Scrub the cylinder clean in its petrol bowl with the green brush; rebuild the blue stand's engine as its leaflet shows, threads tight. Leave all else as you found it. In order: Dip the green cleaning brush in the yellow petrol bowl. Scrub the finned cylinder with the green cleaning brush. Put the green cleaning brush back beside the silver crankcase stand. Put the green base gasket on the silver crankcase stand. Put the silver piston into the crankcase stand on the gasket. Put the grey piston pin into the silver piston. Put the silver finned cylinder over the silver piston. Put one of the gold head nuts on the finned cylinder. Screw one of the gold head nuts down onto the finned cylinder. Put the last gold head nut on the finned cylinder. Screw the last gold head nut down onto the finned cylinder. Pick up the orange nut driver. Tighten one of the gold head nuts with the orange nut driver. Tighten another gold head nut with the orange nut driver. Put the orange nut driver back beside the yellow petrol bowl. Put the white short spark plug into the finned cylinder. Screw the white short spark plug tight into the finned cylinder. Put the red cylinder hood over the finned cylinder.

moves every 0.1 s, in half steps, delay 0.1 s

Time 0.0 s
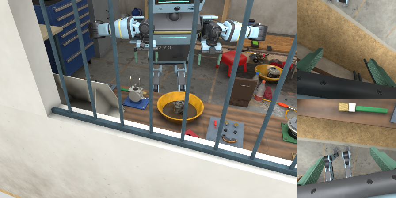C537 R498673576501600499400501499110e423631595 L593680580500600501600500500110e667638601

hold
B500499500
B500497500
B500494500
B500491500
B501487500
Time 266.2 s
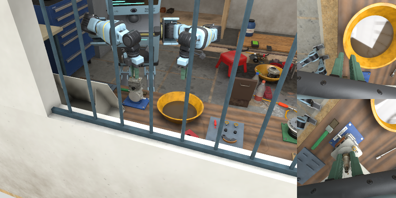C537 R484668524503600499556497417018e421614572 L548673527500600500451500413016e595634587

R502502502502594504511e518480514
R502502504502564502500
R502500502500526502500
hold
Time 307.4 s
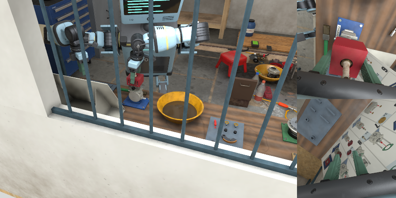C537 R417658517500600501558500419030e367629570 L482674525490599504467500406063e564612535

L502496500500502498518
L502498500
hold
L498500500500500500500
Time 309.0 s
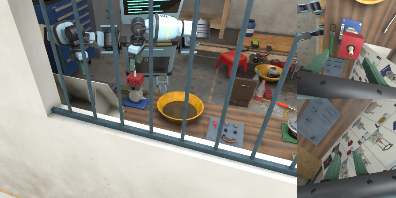C537 R417658517500600501558500419030e367629570 L484652531491600503466500406081e566608538

L524452566e519488508
L520464554
L515474543
L507486523
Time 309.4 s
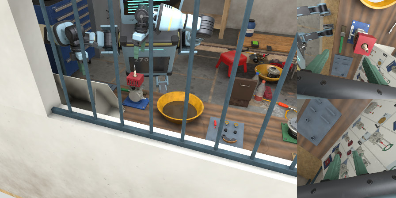C537 R417658517500600501558500419030e367629570 L489644542491600503466500406081e569606539

hold
hold
hold
hold
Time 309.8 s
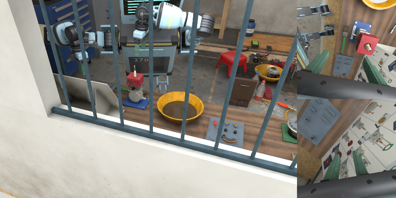C537 R417658517500600501558500419030e367629570 L489643544491600504466500406081e570605540

hold
hold
hold
hold
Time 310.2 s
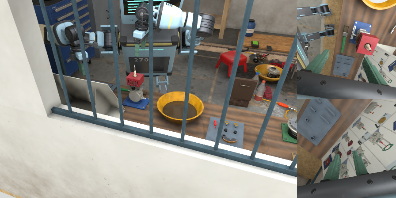C537 R417658517500600501558500419030e367629570 L489643544491600504466500406081e570605540

hold
hold
hold
hold
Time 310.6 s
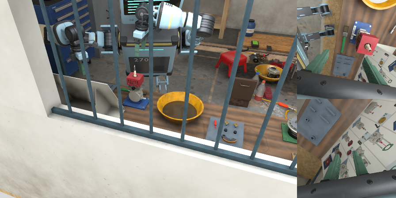C537 R417658517500600501558500419030e367629570 L489643544491600504466500406081e570605540

hold
hold
hold
hold
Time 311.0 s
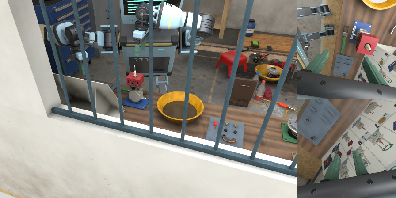C537 R417658517500600501558500419030e367629570 L489643544491600504466500406081e570605540

hold
hold
hold
hold
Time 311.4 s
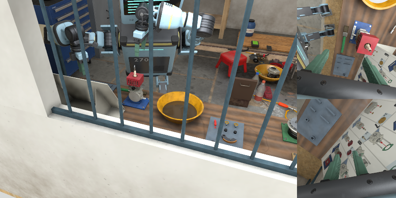C537 R417658517500600501558500419030e367629570 L489643544491600504466500406081e570605540

done
